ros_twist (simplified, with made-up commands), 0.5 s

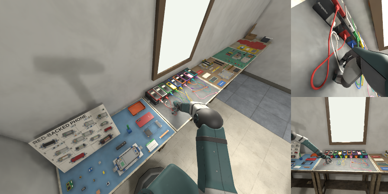R 570 471 -2, 25 -11 -96, 46 89 1, 6, tips 18 32 107, 18 62 108, 6 43 74. Base. Head 52 50. Camera -12 234 825, 40 51 -77, 79 -62 0

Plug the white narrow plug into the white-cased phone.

twist: {linear: {x: -0.012, y: 0.009, z: -0.001}, angular: {x: 0.01, y: 0.00, z: 0.02}}
gripper: {position: 0.006}
thumb: {thumb_x: 0.000, thumb_y: 0.000, thumb_z: 0.000}
index: {index_x: 0.000, index_y: 0.000, index_z: 0.000}
middle: {middle_x: 0.000, middle_y: 0.000, middle_z: 0.000}
cmd_vel: {linear: {x: 0.000, y: 0.000}, angular: {z: 0.000}}
head: {pan: 0.00, tilt: 0.00}
